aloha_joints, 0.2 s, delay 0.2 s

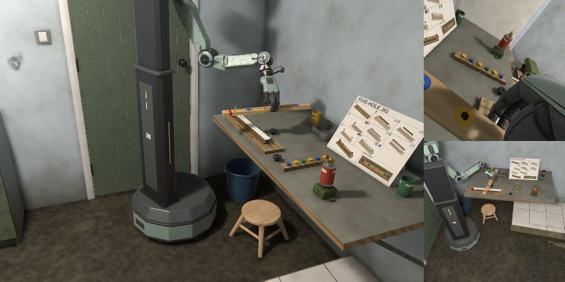R joints 70 22 80 -31 -80 57, 209 -611 166, 1 -3 -100, -59 -80 2, 38, tips 19 27 148, 30 84 150, 8 84 150, -13 51 68. Torso joints 828. Base. Camera -1307 -1752 854, 62 66 -43, 73 -68 2
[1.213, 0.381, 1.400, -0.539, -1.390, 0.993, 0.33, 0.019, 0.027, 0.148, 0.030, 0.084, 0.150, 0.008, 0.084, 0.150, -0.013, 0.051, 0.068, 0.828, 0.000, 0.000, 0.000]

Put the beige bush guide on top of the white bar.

[1.188, 0.421, 1.335, -0.637, -1.544, 1.271, 0.20, 0.022, 0.059, 0.138, 0.029, 0.068, 0.146, 0.007, 0.068, 0.144, -0.013, 0.051, 0.068, 0.828, 0.000, 0.000, 0.000]
